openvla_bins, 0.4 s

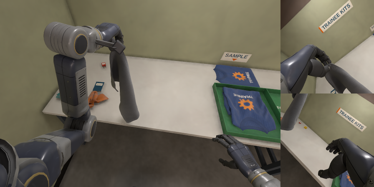R 326 234 571, -15 17 97, -19 -97 14, 69, tips 15 5 124, 21 89 126, 4 89 125, -13 90 121, -28 91 108. L -82 -171 519, 15 23 96, -28 94 -18, 0, tips 15 -43 122, 21 -59 126, 4 -57 125, -13 -53 122, -28 -54 109. Base. Head 10 50. Camera 891, 0 -64 -77

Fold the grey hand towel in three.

101 119 135 136 107 151 175 128 129 128 128 126 128 128 128 128 128 128 128 128 127 129 129 139 121 123 114 111 0 128 128 128 128 128 128 128 128 128 128 128 128 128 128 128 128 128 128 128 128
